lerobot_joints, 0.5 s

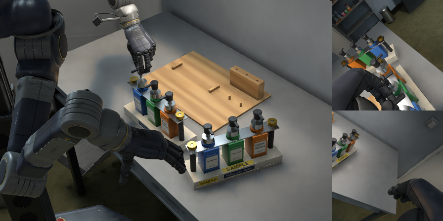R joints 106 57 -40 99 81 -109 -35, 271 -521 384, 0 0 -100, 98 20 0, 96, tips 15 -12 123, 21 106 124, 4 106 125, -13 107 122, -28 104 102. L joints 64 87 -122 121 78 -28 -13, 332 121 208, 0 -1 -100, -35 94 -1, 15, tips 15 -31 124, 24 -61 125, 6 -61 125, -10 -43 56, -22 -42 51. Torso joints 701. Base. Camera 212 -1287 1160, 10 77 -63, 98 -19 -7
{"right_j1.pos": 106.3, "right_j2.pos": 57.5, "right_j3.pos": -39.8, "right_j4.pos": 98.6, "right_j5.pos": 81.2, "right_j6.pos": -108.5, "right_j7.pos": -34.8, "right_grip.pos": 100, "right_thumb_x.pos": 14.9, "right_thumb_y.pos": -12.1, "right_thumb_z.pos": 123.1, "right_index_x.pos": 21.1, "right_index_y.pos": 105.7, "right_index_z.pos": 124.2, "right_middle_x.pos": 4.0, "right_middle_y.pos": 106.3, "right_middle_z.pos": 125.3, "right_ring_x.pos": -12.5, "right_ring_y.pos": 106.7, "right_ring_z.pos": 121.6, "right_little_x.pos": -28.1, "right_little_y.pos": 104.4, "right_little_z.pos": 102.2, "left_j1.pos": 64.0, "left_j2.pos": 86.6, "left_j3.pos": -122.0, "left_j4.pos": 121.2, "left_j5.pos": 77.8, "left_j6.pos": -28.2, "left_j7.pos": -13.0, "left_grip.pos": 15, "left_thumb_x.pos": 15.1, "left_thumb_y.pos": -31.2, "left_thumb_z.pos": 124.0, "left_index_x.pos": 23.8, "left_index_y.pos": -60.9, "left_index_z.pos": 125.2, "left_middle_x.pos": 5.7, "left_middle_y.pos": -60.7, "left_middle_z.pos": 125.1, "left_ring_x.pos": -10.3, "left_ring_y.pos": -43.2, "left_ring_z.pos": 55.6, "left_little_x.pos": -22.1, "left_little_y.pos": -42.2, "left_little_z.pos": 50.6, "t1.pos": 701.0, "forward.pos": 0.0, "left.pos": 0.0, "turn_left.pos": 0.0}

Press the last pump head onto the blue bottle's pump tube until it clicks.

{"right_j1.pos": 106.2, "right_j2.pos": 57.5, "right_j3.pos": -39.9, "right_j4.pos": 98.6, "right_j5.pos": 81.1, "right_j6.pos": -108.5, "right_j7.pos": -34.8, "right_grip.pos": 100, "right_thumb_x.pos": 14.9, "right_thumb_y.pos": -12.0, "right_thumb_z.pos": 123.1, "right_index_x.pos": 21.1, "right_index_y.pos": 105.6, "right_index_z.pos": 124.3, "right_middle_x.pos": 3.9, "right_middle_y.pos": 106.3, "right_middle_z.pos": 125.3, "right_ring_x.pos": -12.6, "right_ring_y.pos": 106.7, "right_ring_z.pos": 121.6, "right_little_x.pos": -28.2, "right_little_y.pos": 104.3, "right_little_z.pos": 102.2, "left_j1.pos": 64.1, "left_j2.pos": 83.5, "left_j3.pos": -124.7, "left_j4.pos": 119.2, "left_j5.pos": 74.2, "left_j6.pos": -27.2, "left_j7.pos": -13.0, "left_grip.pos": 0, "left_thumb_x.pos": 17.1, "left_thumb_y.pos": -51.3, "left_thumb_z.pos": 117.0, "left_index_x.pos": 21.8, "left_index_y.pos": -48.8, "left_index_z.pos": 121.2, "left_middle_x.pos": 5.7, "left_middle_y.pos": -50.7, "left_middle_z.pos": 121.0, "left_ring_x.pos": -10.6, "left_ring_y.pos": -43.5, "left_ring_z.pos": 55.5, "left_little_x.pos": -21.6, "left_little_y.pos": -42.2, "left_little_z.pos": 50.5, "t1.pos": 700.9, "forward.pos": -0.1, "left.pos": 0.0, "turn_left.pos": 0.0}
